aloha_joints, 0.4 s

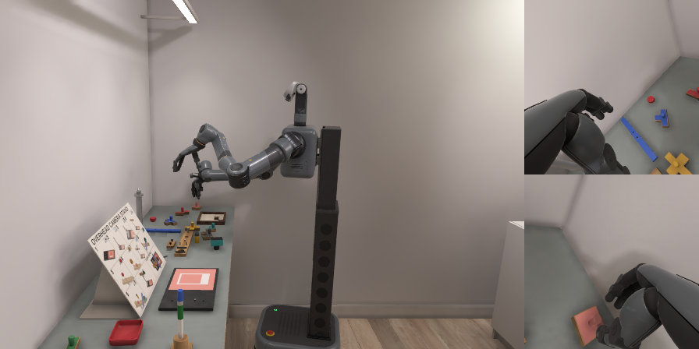R joints 34 16 -26 66 -7 -82 79, 679 -253 86, 0 1 -100, 63 -78 -1, 36, tips 17 21 123, 26 73 124, 6 73 125, -13 40 67. L joints 44 50 -34 120 41 -93 56, 587 152 335, 0 0 -100, -100 0 0, 96, tips 17 13 122, 29 -106 123, 6 -107 125, -18 -107 121. Torso joints 744. Base. Camera -65 1980 716, 15 -97 -20, -99 -16 3
[0.759, 0.876, -0.594, 2.099, 0.710, -1.629, 0.981, 1.00, 0.017, 0.013, 0.122, 0.029, -0.106, 0.123, 0.006, -0.107, 0.125, -0.018, -0.107, 0.121, 0.590, 0.282, -0.449, 1.157, -0.117, -1.430, 1.371, 0.37, 0.017, 0.021, 0.123, 0.026, 0.073, 0.124, 0.006, 0.073, 0.125, -0.013, 0.040, 0.067, 0.744, 0.000, 0.000, 0.000]

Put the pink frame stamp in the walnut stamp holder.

[0.759, 0.876, -0.593, 2.100, 0.710, -1.629, 0.981, 1.00, 0.017, 0.013, 0.122, 0.029, -0.106, 0.123, 0.006, -0.107, 0.125, -0.018, -0.107, 0.121, 0.596, 0.260, -0.471, 1.056, -0.130, -1.346, 1.410, 0.10, 0.017, 0.034, 0.123, 0.025, 0.059, 0.125, 0.006, 0.058, 0.125, -0.013, 0.040, 0.066, 0.744, 0.000, 0.000, 0.000]
